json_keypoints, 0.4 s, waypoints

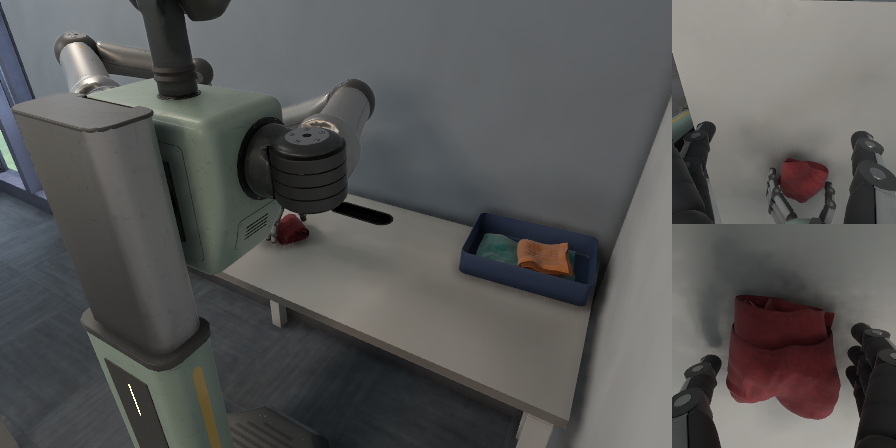R 459 137 32, 0 0 -100, -98 18 0, 124, tips 0 -72 145, 23 70 147, 0 70 147, -23 70 147. L 420 353 155, 0 0 -100, 100 -7 0, 126, tips 0 76 145, 23 -103 129, 0 -74 147, -23 -102 130. Base. Camera -426 -589 726, 73 45 -52, 52 -85 -1
{"right": {"points": [459.9, 137.4, 152.4, 530.2, 124.7, 32.1, 388.8, 149.9, 32.6], "thumb": [0.0, -71.7, 145.3], "index": [23.0, 70.1, 146.9], "middle": [0.0, 69.6, 147.0], "ring": [-23.0, 70.0, 146.9]}, "left": {"points": [419.3, 353.2, 274.6, 492.5, 347.6, 154.8, 346.8, 358.4, 154.4], "thumb": [0.0, 76.2, 145.1], "index": [23.0, -102.7, 129.0], "middle": [0.0, -73.9, 146.7], "ring": [-23.0, -101.6, 130.1]}, "base": [0.0, 0.0, 0.000]}

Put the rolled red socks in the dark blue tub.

{"right": {"points": [460.3, 137.3, 139.4, 530.5, 124.9, 19.3, 389.8, 149.9, 19.5], "thumb": [0.0, -71.4, 145.4], "index": [23.0, 70.0, 147.0], "middle": [0.0, 69.5, 147.0], "ring": [-23.0, 69.9, 147.0]}, "left": {"points": [419.4, 352.9, 274.7, 492.6, 347.4, 154.9, 346.9, 358.2, 154.5], "thumb": [0.0, 76.0, 145.2], "index": [23.0, -102.6, 129.1], "middle": [0.0, -74.1, 146.1], "ring": [-23.0, -103.4, 128.1]}}
